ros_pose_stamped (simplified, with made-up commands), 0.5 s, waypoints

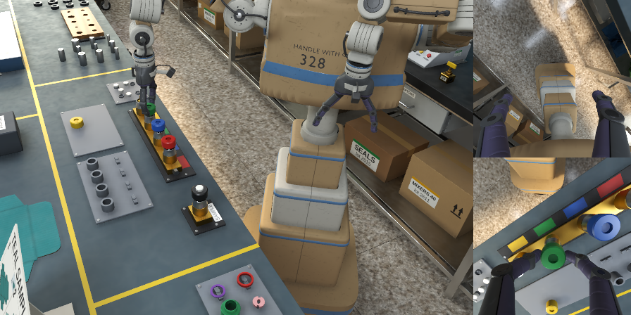R 158 -538 95, 0 0 -100, 100 1 0, 32, tips 0 -23 145, 0 26 146. L 282 31 193, 0 0 -100, 0 -100 0, 126, tips 0 75 146, 0 -74 147. Base. Camera 1257 -131 828, -77 -9 -63, -15 99 4
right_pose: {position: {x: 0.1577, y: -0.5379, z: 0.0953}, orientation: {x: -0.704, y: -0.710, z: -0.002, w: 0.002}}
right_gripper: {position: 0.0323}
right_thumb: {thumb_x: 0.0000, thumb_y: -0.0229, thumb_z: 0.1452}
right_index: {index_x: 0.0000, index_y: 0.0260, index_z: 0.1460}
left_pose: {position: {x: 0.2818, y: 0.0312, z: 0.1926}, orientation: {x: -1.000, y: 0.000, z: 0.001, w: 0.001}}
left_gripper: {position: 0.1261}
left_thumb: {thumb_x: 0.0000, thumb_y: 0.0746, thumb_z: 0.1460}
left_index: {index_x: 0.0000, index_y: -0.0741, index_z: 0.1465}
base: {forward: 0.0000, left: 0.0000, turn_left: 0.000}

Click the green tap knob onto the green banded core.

right_pose: {position: {x: 0.1580, y: -0.5371, z: 0.0780}, orientation: {x: -0.709, y: -0.705, z: -0.002, w: 0.000}}
right_gripper: {position: 0.0170}
right_thumb: {thumb_x: 0.0000, thumb_y: 0.0121, thumb_z: 0.1271}
right_index: {index_x: 0.0000, index_y: -0.0236, index_z: 0.1172}
left_pose: {position: {x: 0.2815, y: 0.0323, z: 0.1927}, orientation: {x: -1.000, y: 0.000, z: 0.001, w: 0.001}}
base: {forward: -0.0001, left: -0.0001, turn_left: 0.000}
